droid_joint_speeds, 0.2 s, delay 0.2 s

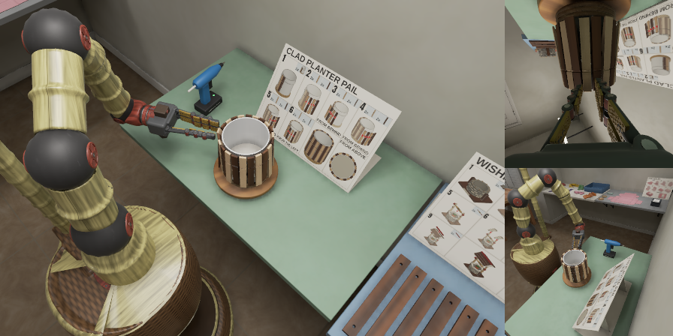R joints -51 9 45 107 -68 96 163, 425 81 187, 47 -88 -2, 88 47 1, 27. Torso joints 122. Base. Camera 23 -472 1001, 40 38 -83, 69 -72 0

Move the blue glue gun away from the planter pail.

[-0.13, 0.04, -0.02, -0.07, 0.12, 0.06, -0.02, 0.80, 0.000, 0.000, 0.000, 0.00]
